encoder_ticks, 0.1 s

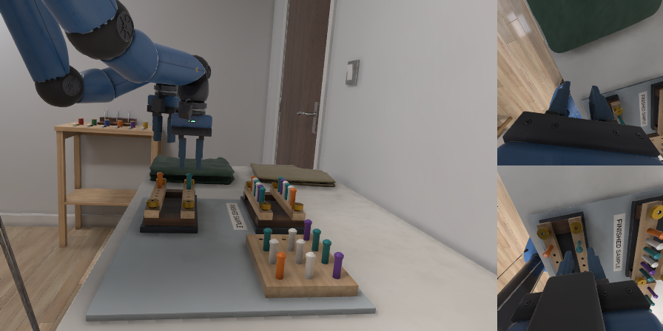R joints -47 41 49 0 -90 -27, 481 210 901, 0 0 -100, 96 -28 0, 29. L joints 29 16 98 0 -113 -166, 464 431 939, 0 0 -100, 68 -73 0, 38. Torso joints 745. Base. Camera 232 -641 1067, 43 89 -18, 90 -42 7
1517,2517,2604,2048,1025,1740,29,2381,2227,3158,2046,757,158,38,745,0,0,2048

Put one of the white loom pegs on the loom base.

1550,2470,2692,2049,981,1708,29,2380,2227,3159,2045,757,159,38,745,0,0,2048
